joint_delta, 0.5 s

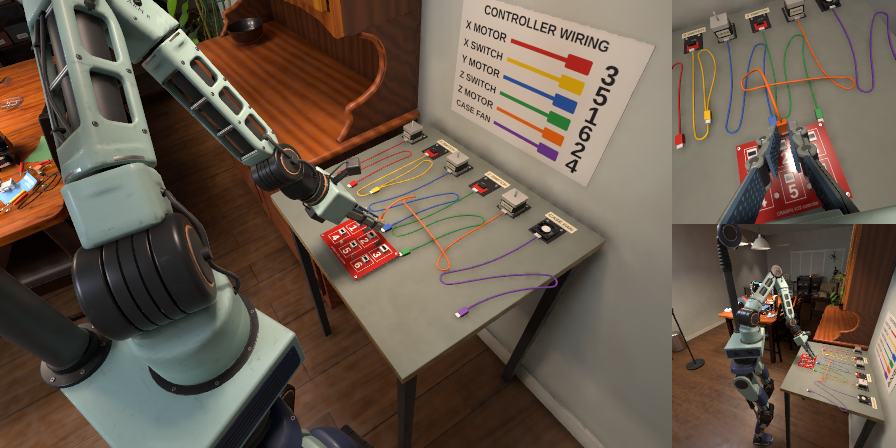R joints -57 48 -42 143 6 -22 53, 442 -7 898, 51 -31 -80, -47 -88 4, 14. Torso joints 430. Base. Camera -27 -322 1507, 51 46 -73, 56 -82 -12

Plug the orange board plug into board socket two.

R337722558536778299573486 B500500500
